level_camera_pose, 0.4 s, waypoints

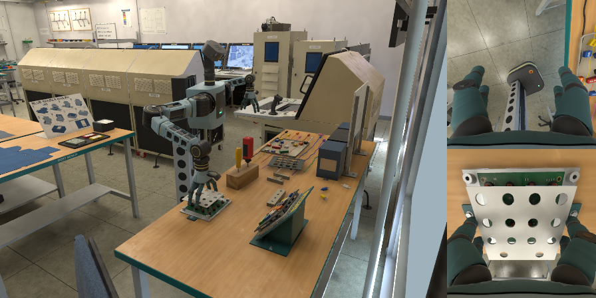R -96 655 1173, 1 100 0, -52 1 -85, 112, tips 19 -73 126, 19 74 126, -19 74 126, -19 -74 126. L 185 506 2191, 0 100 0, 70 0 -71, 112, tips 19 66 131, 19 -66 131, -19 -66 131, -19 66 131. Base. Camera 703, 0 35 94, 100 1 0
R476664543501600500448501415112t500500500i500500500m500500500r500500500 L546626798500600500570500429112t500500500i500500500m500500500r500500500 B500500500

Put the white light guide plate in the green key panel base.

R479669542502600500448501414112t500503501i500494503m500495502r500504502
